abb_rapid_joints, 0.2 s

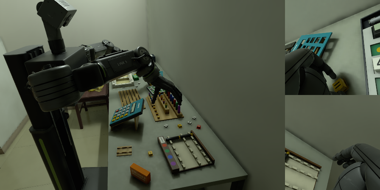R joints 121 54 -111 116 74 -68 65, 528 -200 291, 0 0 -100, 100 0 0, 81, tips 13 -10 103, 18 89 104, 3 90 105, -11 90 102, -24 88 86. L joints 86 79 -122 80 49 -40 85, 461 613 21, 0 0 -100, -60 -80 0, 15, tips 13 -20 105, 13 -59 106, 5 -37 62, -8 -34 55, -18 -33 50. Torso joints 703. Base. Camera 478 -826 640, -6 89 -45, 100 3 -7
T_ROB_R: MoveAbsJ [120.5,54.4,-110.9,115.6,74.4,-68.4,64.9], vmax, fine, tool0;
T_ROB_R: g_MoveTo 80.6;
T_ROB_R: Set_thumb [12.6,-10.4,103.3];
T_ROB_R: Set_index [17.7,89.0,104.3];
T_ROB_R: Set_middle [3.3,89.6,105.3];
T_ROB_R: Set_ring [-10.5,89.9,102.2];
T_ROB_R: Set_little [-23.7,87.8,85.8];
T_ROB_L: MoveAbsJ [86.1,79.4,-121.5,79.7,49.1,-40.2,84.9], vmax, fine, tool0;
T_ROB_L: g_MoveTo 14.6;
T_ROB_L: Set_thumb [13.1,-20.5,104.6];
T_ROB_L: Set_index [13.1,-58.5,105.7];
T_ROB_L: Set_middle [5.2,-36.8,62.1];
T_ROB_L: Set_ring [-8.2,-33.8,55.0];
T_ROB_L: Set_little [-18.1,-32.7,49.7];
Set_torso [703.3];
Set_base [0.0,0.0,0.0];

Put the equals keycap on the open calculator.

T_ROB_R: MoveAbsJ [120.6,54.5,-110.9,115.7,74.4,-68.4,64.9], vmax, fine, tool0;
T_ROB_L: MoveAbsJ [85.1,78.5,-121.7,78.7,49.0,-39.3,85.8], vmax, fine, tool0;
T_ROB_L: g_MoveTo 7.2;
T_ROB_L: Set_thumb [13.0,-25.1,104.6];
T_ROB_L: Set_index [13.1,-53.2,105.6];
T_ROB_L: Set_middle [5.0,-37.0,61.9];
T_ROB_L: Set_ring [-8.3,-33.7,55.0];
T_ROB_L: Set_little [-17.8,-32.9,49.6];
